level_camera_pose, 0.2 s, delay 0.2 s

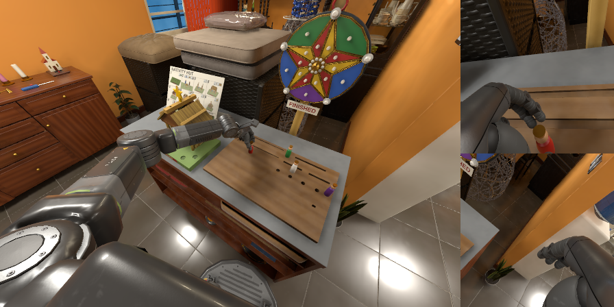R 504 147 145, 0 100 0, 50 0 87, 96, tips 15 -12 123, 21 106 124, 4 106 125, -13 107 122, -28 104 102. L 101 533 563, 40 91 -9, -22 0 -97, 38, tips 15 -21 125, 24 -73 125, 7 -73 125, -10 -41 66, -21 -39 59. Base. Head 20 46. Camera 607, 0 73 68, 100 1 0
R626537286500600500550500587096t500500500i500500500m500500500r500500500l500500500 L525633391540591491478500403038t500500500i500500500m500500500r500500500l500500500 B500500500 E500500

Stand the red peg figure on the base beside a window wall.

L525638391540591491478500403038t500499500i500501500l499500500
